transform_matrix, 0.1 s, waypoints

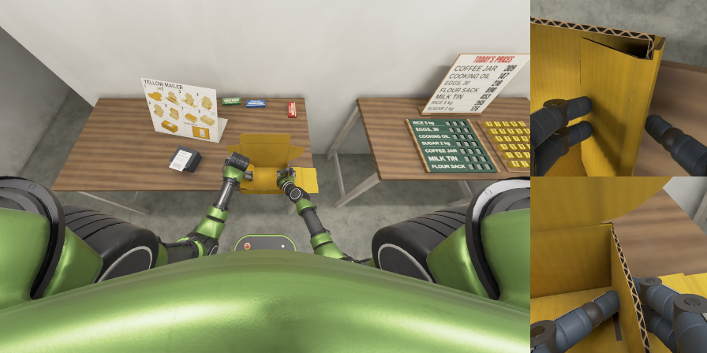R 520 -121 28, 82 -17 -54, -14 -98 10, 0, tips 0 -6 141, 12 7 145, -12 8 143. L 457 109 54, 14 -30 -94, -1 95 -30, 43, tips 0 30 144, 12 -30 146, -12 -29 145. Base. Head 0 66. Camera 86 1 910, 41 0 -91, 0 -100 0
right matrix: 0.548 -0.141 0.825 0.520 0.006 -0.985 -0.173 -0.121 0.837 0.100 -0.539 0.028; gripper: 0.000; thumb: 0.000 -0.006 0.141; index: 0.012 0.007 0.145; middle: -0.012 0.008 0.143
left matrix: -0.990 -0.013 0.142 0.457 -0.055 0.953 -0.299 0.109 -0.131 -0.304 -0.944 0.054; gripper: 0.043; thumb: 0.000 0.030 0.144; index: 0.012 -0.030 0.146; middle: -0.012 -0.029 0.145
base: 0.000 0.000 0.000
head: 0.001 1.152

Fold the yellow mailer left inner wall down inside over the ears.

right matrix: 0.551 -0.138 0.823 0.516 0.007 -0.985 -0.170 -0.120 0.835 0.099 -0.542 0.014; thumb: 0.000 0.013 0.130; index: 0.012 -0.014 0.135; middle: -0.012 -0.007 0.136
left matrix: -0.991 -0.014 0.134 0.457 -0.050 0.962 -0.268 0.111 -0.125 -0.273 -0.954 0.042; gripper: 0.040; thumb: 0.000 0.026 0.144; index: 0.012 -0.028 0.146; middle: -0.012 -0.027 0.145
base: 0.001 0.000 0.000
head: -0.010 1.148
